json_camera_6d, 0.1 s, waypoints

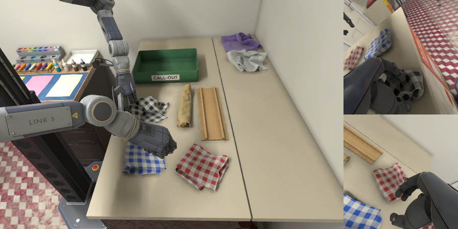R -41 104 636, 6 64 77, 100 -6 -3, 32, tips 15 23 125, 24 70 126, 6 70 125, -10 41 66, -22 40 59. L -197 -41 926, 7 71 70, -16 -68 71, 40, tips 15 -19 125, 23 -74 125, 6 -74 125, -10 -40 66, -21 -39 60. Base. Camera 641, -7 -72 -70
{"right": {"position": [-0.041, 0.104, 0.636], "rotation": [-0.028, -0.767, 0.641, 0.998, -0.060, -0.028], "gripper": 0.032, "thumb": [0.015, 0.023, 0.125], "index": [0.024, 0.070, 0.126], "middle": [0.006, 0.070, 0.125], "ring": [-0.010, 0.041, 0.066], "little": [-0.022, 0.040, 0.059]}, "left": {"position": [-0.197, -0.041, 0.926], "rotation": [-0.984, 0.165, -0.067, -0.163, -0.682, 0.713], "gripper": 0.040, "thumb": [0.015, -0.019, 0.125], "index": [0.023, -0.074, 0.125], "middle": [0.006, -0.074, 0.125], "ring": [-0.010, -0.040, 0.066], "little": [-0.021, -0.039, 0.060]}, "base": [0.000, 0.000, 0.000]}

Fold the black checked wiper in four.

{"right": {"position": [-0.041, 0.104, 0.636], "rotation": [-0.034, -0.771, 0.636, 0.998, -0.061, -0.020], "gripper": 0.033, "thumb": [0.015, 0.022, 0.124], "index": [0.024, 0.070, 0.126], "middle": [0.006, 0.071, 0.126], "ring": [-0.010, 0.041, 0.066], "little": [-0.021, 0.040, 0.059]}, "left": {"position": [-0.197, -0.043, 0.923], "rotation": [-0.984, 0.165, -0.067, -0.163, -0.682, 0.713], "gripper": 0.040, "thumb": [0.015, -0.020, 0.125], "index": [0.023, -0.075, 0.125], "middle": [0.007, -0.075, 0.126], "ring": [-0.010, -0.040, 0.066], "little": [-0.021, -0.039, 0.059]}, "base": [0.000, 0.000, 0.000]}
